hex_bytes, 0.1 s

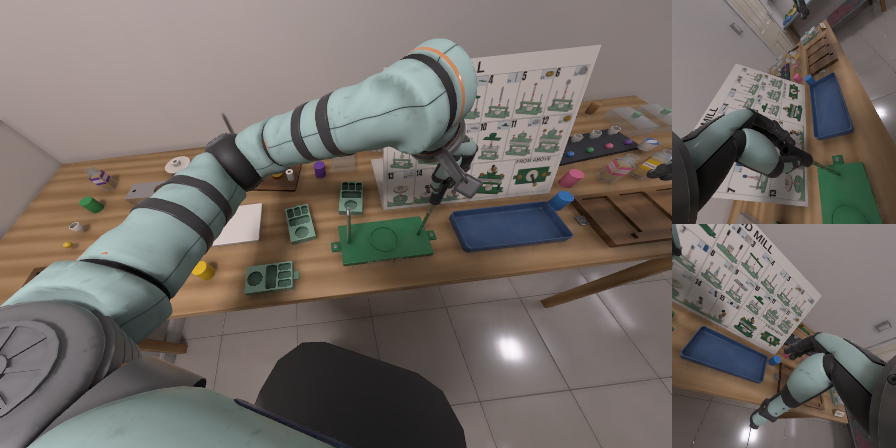R 390 228 164, 0 100 0, 29 0 96, 81, tips 13 -10 103, 18 89 104, 3 90 105. L 160 287 259, 4 100 3, -80 5 -60, 13, tips 13 -26 104, 20 -51 106, 5 -53 105. Base. Head 17 46. Camera 468, -5 84 55, 100 6 0

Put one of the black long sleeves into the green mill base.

8008008008008008000008008008008008008008008008007F58018228018277FEFFF800800800800800800800800800800800800800800
